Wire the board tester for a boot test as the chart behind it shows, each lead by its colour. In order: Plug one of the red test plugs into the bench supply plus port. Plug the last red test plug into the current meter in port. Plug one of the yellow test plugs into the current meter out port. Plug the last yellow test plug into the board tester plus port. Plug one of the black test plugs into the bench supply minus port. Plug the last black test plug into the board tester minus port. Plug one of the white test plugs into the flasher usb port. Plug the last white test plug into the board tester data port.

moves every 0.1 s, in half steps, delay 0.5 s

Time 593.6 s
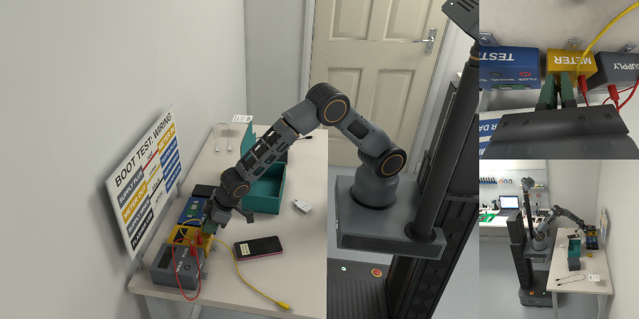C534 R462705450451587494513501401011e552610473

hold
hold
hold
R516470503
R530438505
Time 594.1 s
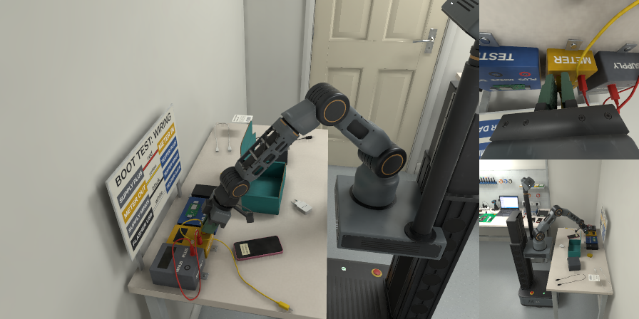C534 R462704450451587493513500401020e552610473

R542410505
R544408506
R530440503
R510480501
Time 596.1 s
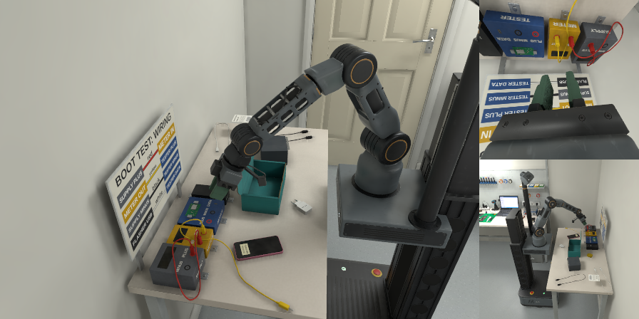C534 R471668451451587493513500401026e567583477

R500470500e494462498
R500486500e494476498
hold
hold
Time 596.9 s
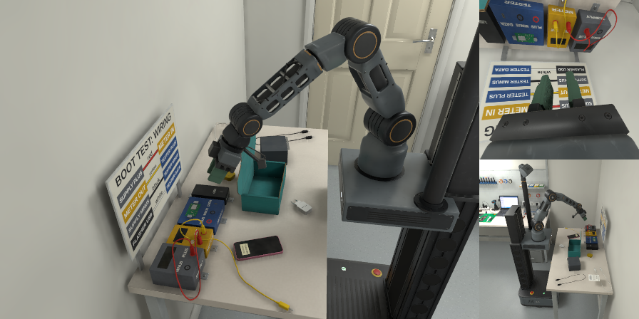C534 R471655451451587493513500401026e566569476

R550550440497510463500
R561562425495516450500
R566562416493520441500
R563556413491522441500
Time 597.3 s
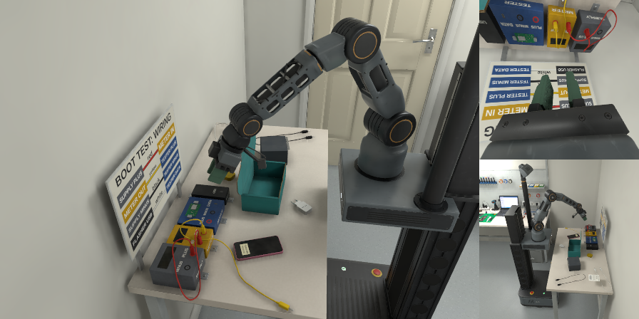C534 R473656450453588493512499401026e566569476

R561548412491524441500
R558544409489524440500
R554542408485524441500
R553542412483524442500
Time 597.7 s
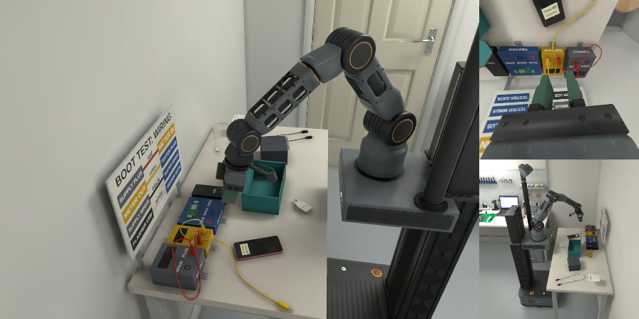C534 R483667438479598494502494400026e562573470

R554544416483522442500
R555548419483522442500
R557558419483522440500
R553564426483520442500
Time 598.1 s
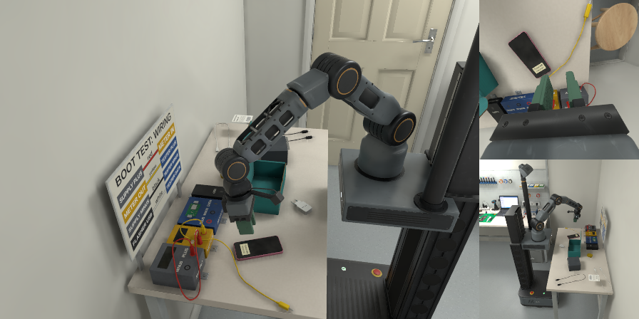C534 R497678416526595485478491403026e550589458

R540568447486518452500
R525570466489514463500
R514558481492510479500
R506544494497506491500
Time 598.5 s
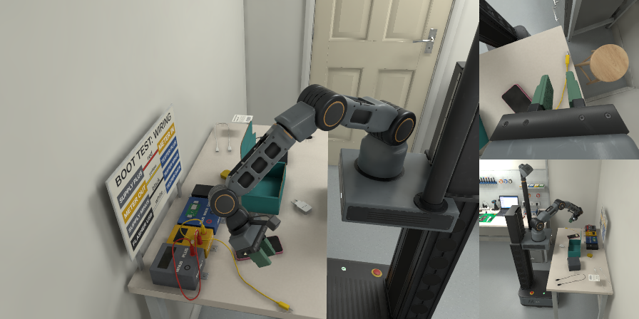C534 R510689398560573468459494409026e542608451

R501522498499502496500
hold
hold
hold
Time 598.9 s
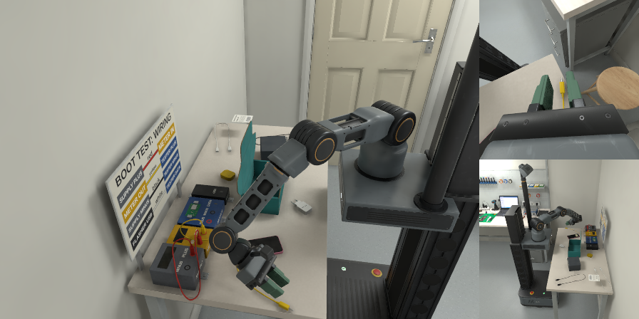C534 R516704389573552456449500414026e539629447

hold
R501516504499502502500
R502532507
R502534507
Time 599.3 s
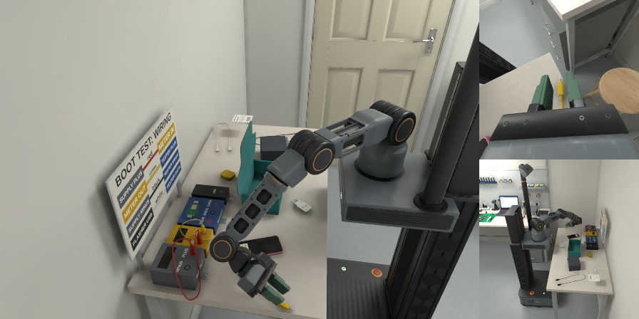C534 R516706389574550455448500415026e539633447

R501526503
R500520500
R500514500
R500506500
hold
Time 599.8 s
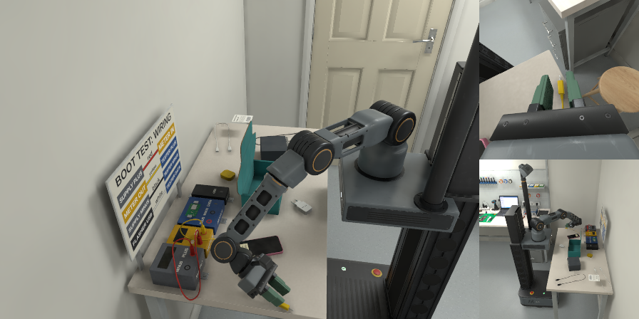C534 R516711390573550454447500415026e538635448

R500500500500500500474
hold
hold
hold
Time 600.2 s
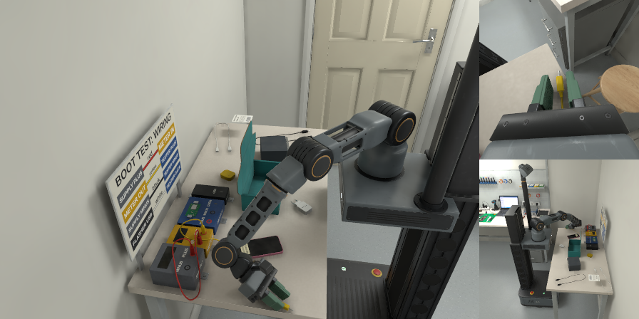C534 R516715390573550454447500415026e538639448

hold
hold
hold
hold
R499476504500502500500
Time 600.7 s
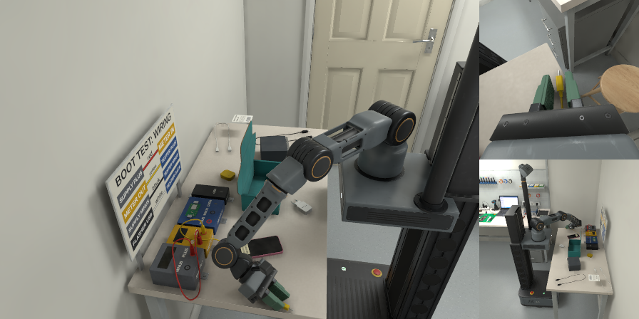C534 R516715390573550454447500415013e538639448

R494452513504504501500
R480436538517504514500
R466436563530506526500
R456450580539508535500
R451470589542508540500
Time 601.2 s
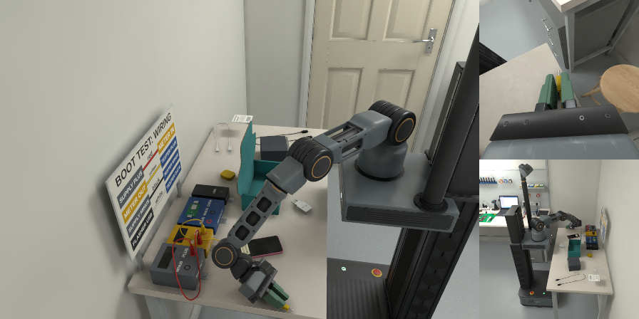C534 R517714390573550454447500415011e538636448

R450482593543506543500
R452486594543504543500
R455488595545504544500
R454488599545504544500
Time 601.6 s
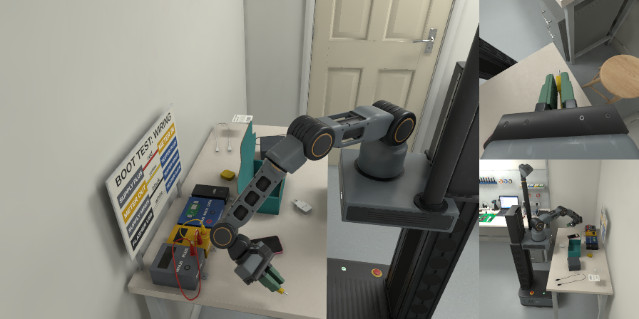C534 R511701400564566460443505418011e539614453

R455488603546504542500
R454488605546504542500
R443488602543506545500
R430486597540508546500
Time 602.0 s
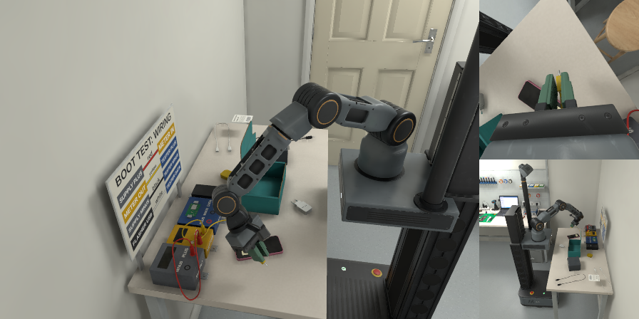C534 R501697419538591482437511423011e544598458

R412490586535510549500
R402498572529510549500
R409512551521508540500
R427524534514504529500
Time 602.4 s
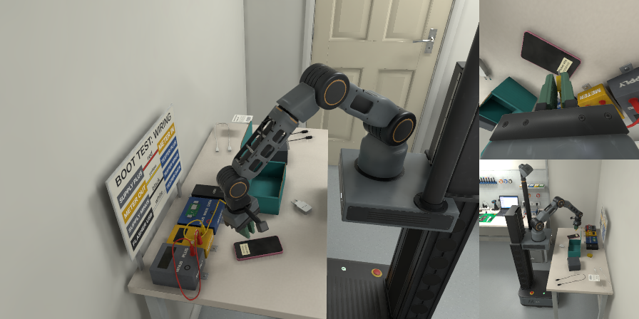C534 R491694441508599512430514430011e547590462

R454534519508502515500
R479534508
R492522504501500503500
hold
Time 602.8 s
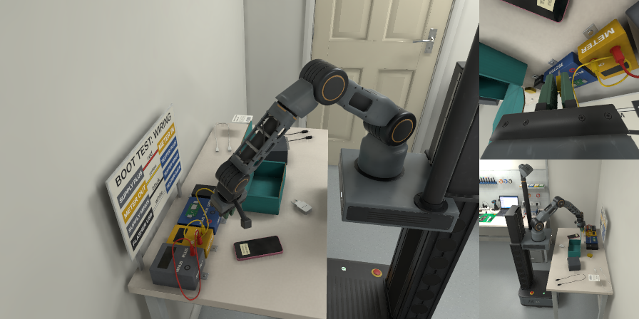C534 R475693457480592533423506437011e545591464

R500500500
hold
hold
R501506498
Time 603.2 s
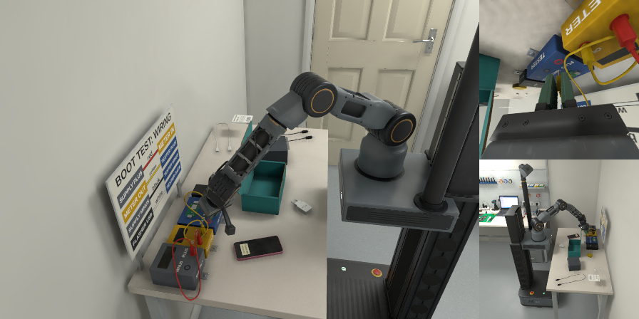C534 R465700462470587539421500439011e540600464

R503512499
R503512499
R501510498
R500508500
R500508500
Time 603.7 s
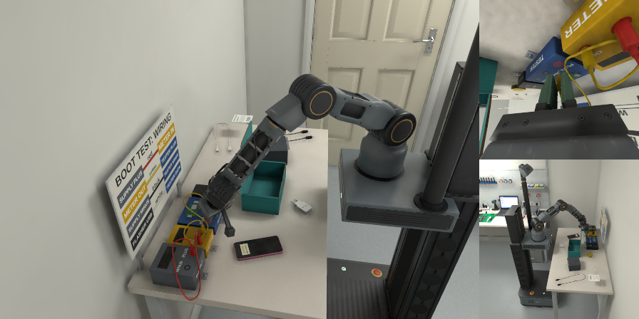C534 R465700462469587539421500438011e540601464

R500510500
R500516500
R500520500
R502524501
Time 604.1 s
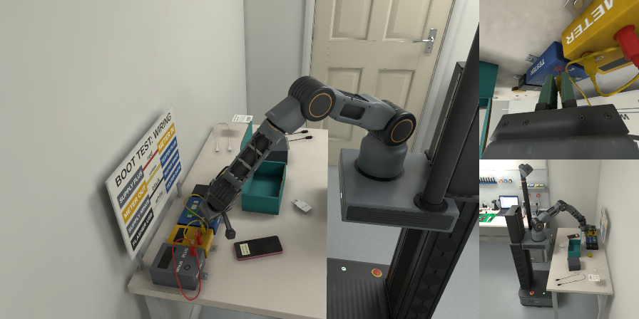C534 R465703461469587539421500438011e539602464

R502526501
R504532501
R504534501
R506536502
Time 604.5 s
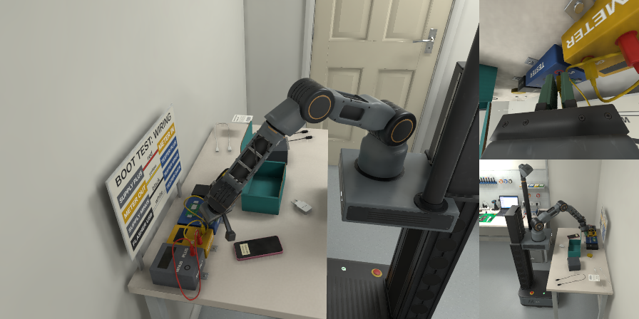C534 R465705461469586540421500438011e539604463

R506538502
R506532502
R504518501
R502504501
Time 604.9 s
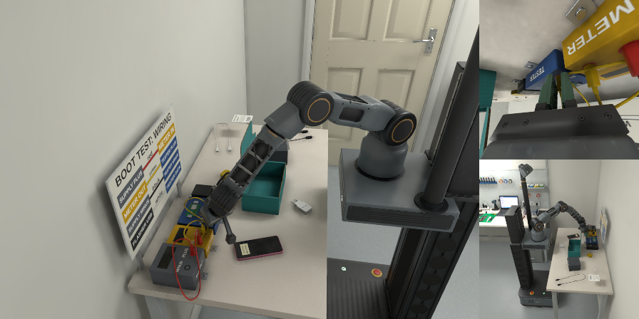C534 R465706461468586541421500438011e538605463

R502496501
R500490500
R500488500
hold
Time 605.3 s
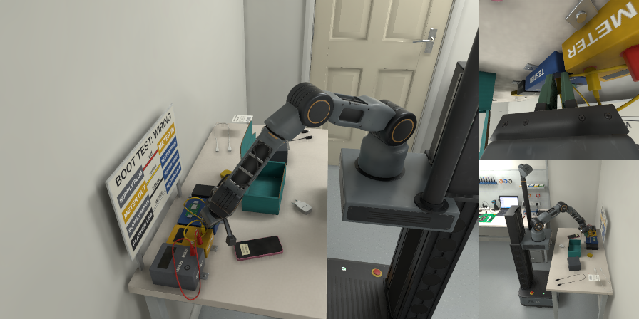C534 R465707461467585541421499438011e538605462

hold
R500498500
R503508499
R503514499
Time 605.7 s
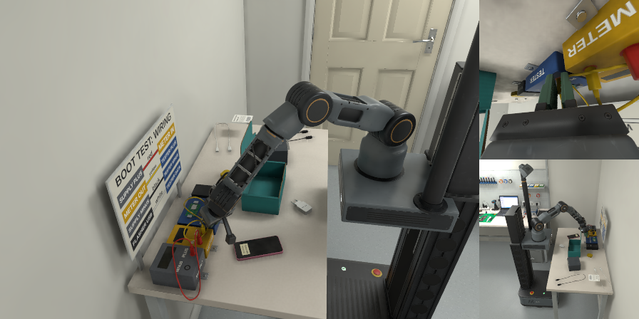C534 R465707462470587539421500438011e538605463

R504520499
R504524501
R504530501
hold
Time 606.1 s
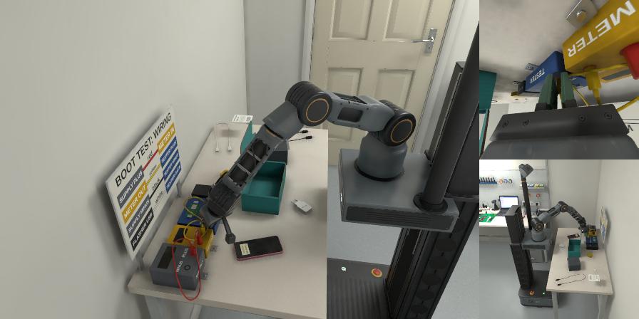C534 R465707462470587539421500438011e538605463

R506528502
R504520501
R502510501
R502504501
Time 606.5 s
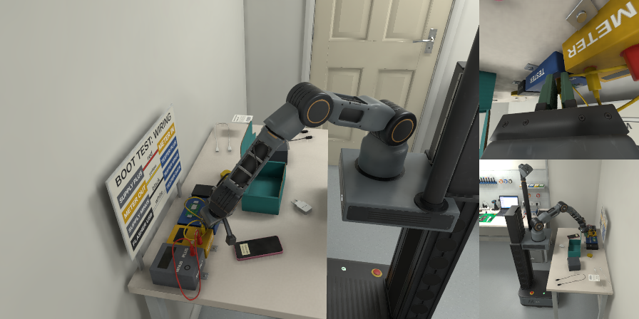C534 R465707461468586540421500439011e538606463

R500502500
R500500500
hold
hold
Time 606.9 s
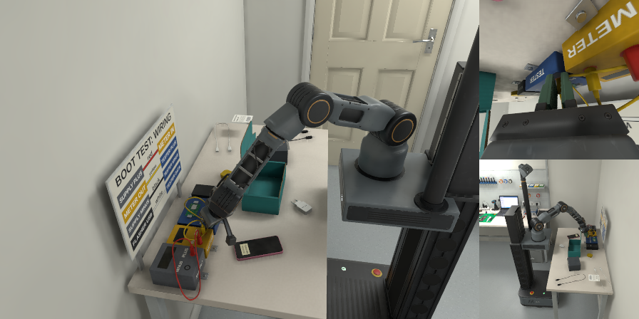C534 R465707461468585541421499439011e538605463

R500500500500500500515
hold
hold
hold
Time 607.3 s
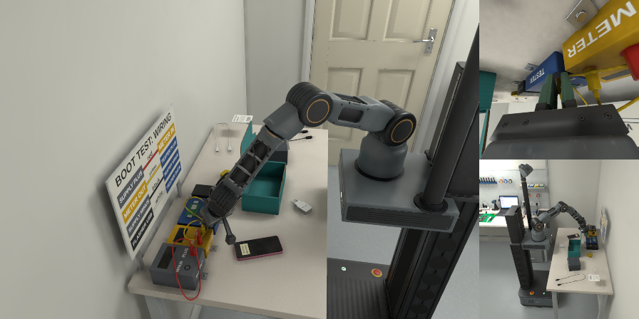C534 R465707461469586540421500439011e538605463

hold
hold
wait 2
R509480492497498501500
R521456486498494499500
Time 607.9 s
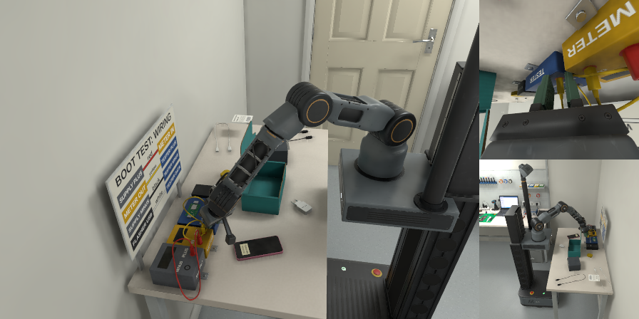C534 R465707462469586540421500439025e538605463

R552442487500486494500
R581442494500478485500
R601460511501476477500
R610482530502476473500
R605498552501480471500
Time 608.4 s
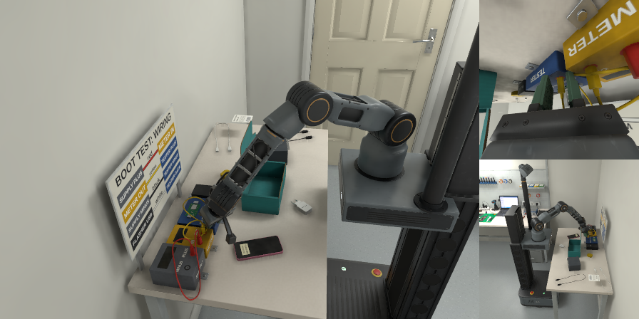C534 R466704461468587539422499438026e540600463

R597500570501484471500
R585498583500488475500
R573494594496492478500
R562490601496496480500
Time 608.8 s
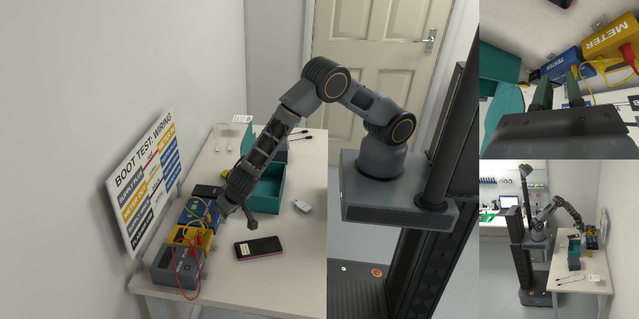C534 R484694461473590534433508426026e551584466

R555488605497498482500
R547488609497498484500
R543488610498496485500
R542488614499496483500
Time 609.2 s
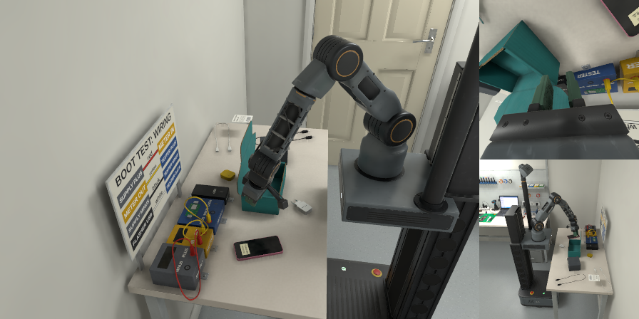C534 R504693476486594532445520419026e558575476

R542490614499494483500
R542494614500492479500
R544498612501488475500
R546502613501486471500
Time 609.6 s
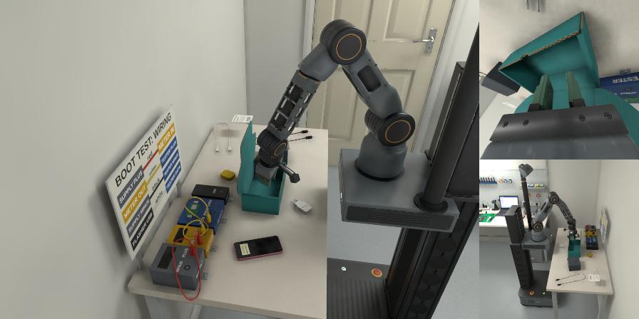C534 R515691499497596528450523417026e562570488

R547506611499484468500
R549510610496482465500
R550512608495480463500
R551512610492480458500
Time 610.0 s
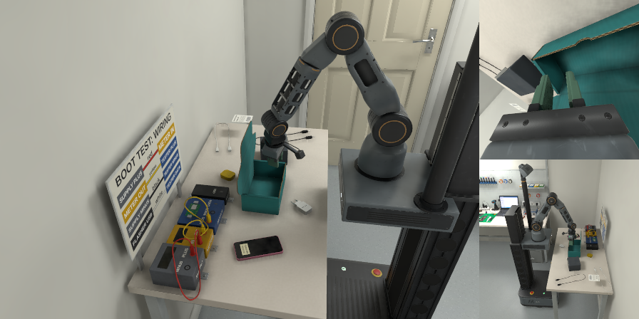C534 R524689523509596528458529414026e565570500

R552514609491480455500
R552514609489478455500
R554512609487480456500
R552510609485482455500
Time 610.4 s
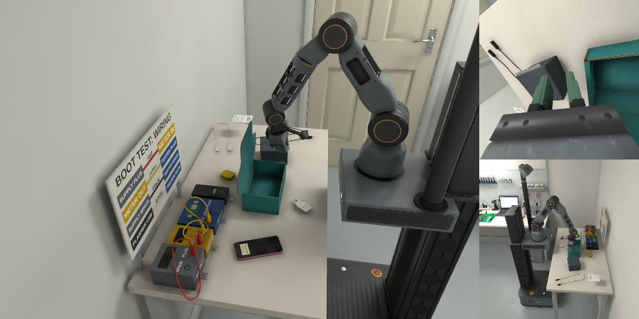C534 R533690544525593528475534410026e563573509

R549510610485484455500
R547510609485488460500
R547512609485492462500
R547516609486496464500
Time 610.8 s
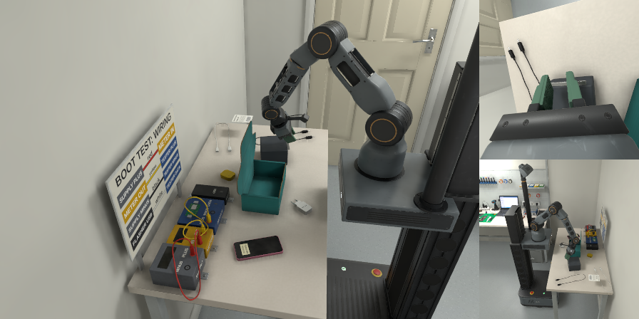C534 R546693570551582527503530405026e559585527

R544522606489498469500
R535532589493500475500
R527538567495500482500
R515540538497500489500
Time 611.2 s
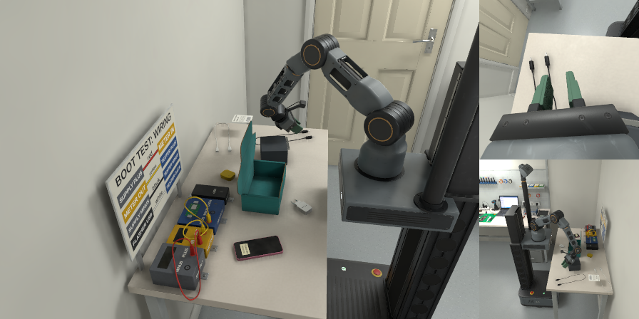C534 R557695593571566524520514403026e559600541

R509536519
R502522507
R501508503
hold
